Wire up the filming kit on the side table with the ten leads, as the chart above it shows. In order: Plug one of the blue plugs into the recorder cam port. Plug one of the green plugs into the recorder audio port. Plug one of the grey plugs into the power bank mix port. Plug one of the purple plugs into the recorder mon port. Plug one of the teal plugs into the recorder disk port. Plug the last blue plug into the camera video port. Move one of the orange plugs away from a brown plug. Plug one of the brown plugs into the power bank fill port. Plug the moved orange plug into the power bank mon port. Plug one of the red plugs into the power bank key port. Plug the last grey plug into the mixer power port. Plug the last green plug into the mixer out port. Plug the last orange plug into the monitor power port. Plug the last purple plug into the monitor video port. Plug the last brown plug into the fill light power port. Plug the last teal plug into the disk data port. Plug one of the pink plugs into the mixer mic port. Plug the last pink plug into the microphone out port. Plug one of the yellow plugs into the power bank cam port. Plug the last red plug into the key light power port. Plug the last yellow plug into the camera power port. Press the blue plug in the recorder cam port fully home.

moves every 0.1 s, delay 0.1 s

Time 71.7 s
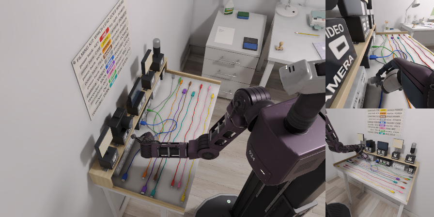C551 R473804447444577531559511580000t509536602i517557607m506538553r492534548l483532545e548751405

R505499497
R504499498
hold
hold
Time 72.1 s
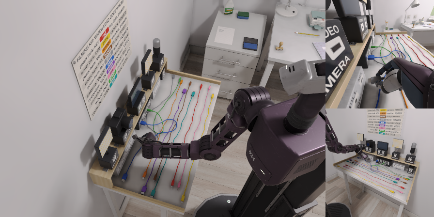C551 R474804447444577531559511580000t509536602i517557607m506538553r492534548l483532545e550752405

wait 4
Rt504497502i497488497m499499509r500499507l500501505
Rt504500501i498485496m500499507r500500504l500501503
Rt504503500i499486496m500499503r499501501l500501500
Rt501508498i500489497m500500498r500500498
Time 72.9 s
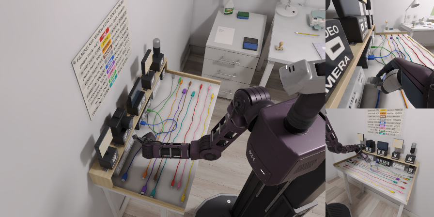C551 R474804447444577531559511580003t511529605i514553607m505537559r492534553l482533548e550752405

Rt500510497r500500498
Rm500500498r500501498l500501498
hold
hold
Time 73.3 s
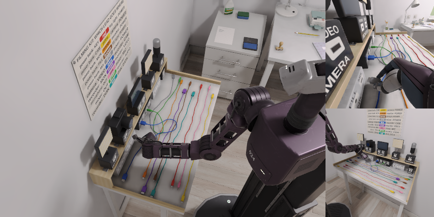C551 R474804447444577531559511580003t510529605i513553606m505537557r492534550l482533546e550752405

R501499501501496500500t500511496i502489497m500501498r500501499l500501499
R502499502502491501500t500512496m500500498r500501498
R503499503503485502500i502488496m500500498l500501499
R504500503503482502500m500500498l500500499
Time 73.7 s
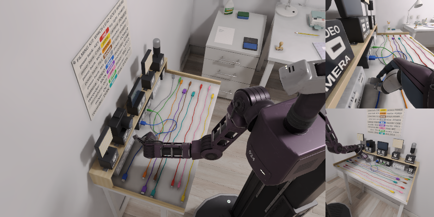C551 R474804447442576529554510583003t509530604i513553606m506537555r492536549l482535544e552753406

R504500502502484502500
R502499501502488502500
R501499501
hold
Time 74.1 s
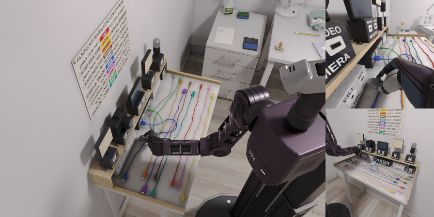C551 R475804448435574518535508593003t508530604i513553606m506537553r492536548l482535543e561754411

R501500499500499500500
hold
hold
hold
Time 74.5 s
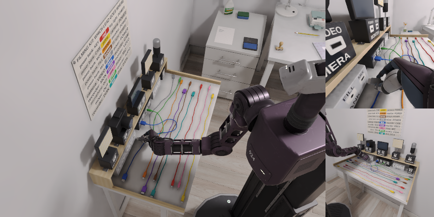C551 R475804448434573516532508594003t508530604i513553606m506537553r492536548l482535543e562754411

Ri502489497l501499501
hold
Rl501499501
Rt503511497l501499501
